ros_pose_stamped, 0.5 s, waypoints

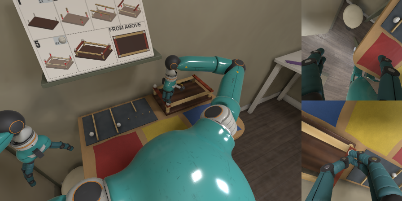R 404 -267 117, -1 5 -100, -39 92 5, 0, tips 0 -3 142, 12 2 145, -12 3 145. L 332 330 184, 0 -1 -100, 34 -94 1, 126, tips 0 75 145, 12 -74 147, -12 -74 147. Base. Camera -74 147 719, 61 -38 -69, -55 -84 -3
right_pose: {position: {x: 0.4040, y: -0.2666, z: 0.1169}, orientation: {x: -0.197, y: 0.980, z: 0.025, w: 0.000}}
right_gripper: {position: 0.0000}
right_thumb: {thumb_x: 0.0000, thumb_y: -0.0027, thumb_z: 0.1425}
right_index: {index_x: 0.0115, index_y: 0.0017, index_z: 0.1454}
right_middle: {middle_x: -0.0115, middle_y: 0.0026, middle_z: 0.1451}
left_pose: {position: {x: 0.3315, y: 0.3295, z: 0.1839}, orientation: {x: 0.985, y: 0.173, z: 0.002, w: 0.003}}
left_gripper: {position: 0.1261}
left_thumb: {thumb_x: 0.0000, thumb_y: 0.0751, thumb_z: 0.1454}
left_index: {index_x: 0.0115, index_y: -0.0741, index_z: 0.1465}
left_middle: {middle_x: -0.0115, middle_y: -0.0741, middle_z: 0.1465}
base: {forward: 0.0000, left: 0.0000, turn_left: 0.000}

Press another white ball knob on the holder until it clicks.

right_pose: {position: {x: 0.4039, y: -0.2663, z: 0.1077}, orientation: {x: -0.198, y: 0.980, z: 0.027, w: 0.000}}
right_thumb: {thumb_x: 0.0000, thumb_y: 0.0190, thumb_z: 0.1277}
right_index: {index_x: 0.0115, index_y: -0.0159, index_z: 0.1346}
right_middle: {middle_x: -0.0115, middle_y: -0.0155, middle_z: 0.1346}
left_pose: {position: {x: 0.3315, y: 0.3293, z: 0.1836}, orientation: {x: 0.985, y: 0.173, z: 0.002, w: 0.003}}
